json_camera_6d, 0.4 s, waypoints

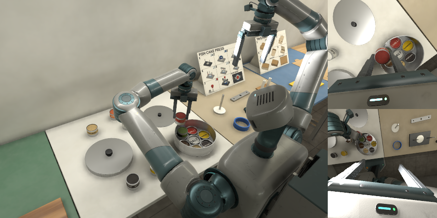R 362 -202 957, -5 79 61, 95 -15 28, 128. L 89 37 1190, -6 79 61, 100 9 -2, 56. Camera 882, 5 -79 -61
{"right": {"position": [0.362, -0.202, 0.957], "rotation": [-0.313, -0.596, 0.740, 0.948, -0.153, 0.278], "gripper": 0.128}, "left": {"position": [0.089, 0.037, 1.190], "rotation": [0.075, -0.603, 0.794, 0.995, 0.094, -0.023], "gripper": 0.056}}

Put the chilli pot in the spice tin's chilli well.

{"right": {"position": [0.362, -0.202, 0.957], "rotation": [-0.313, -0.596, 0.740, 0.948, -0.153, 0.277], "gripper": 0.128}, "left": {"position": [0.159, 0.049, 1.215], "rotation": [0.091, -0.609, 0.788, 0.994, 0.100, -0.037], "gripper": 0.046}}
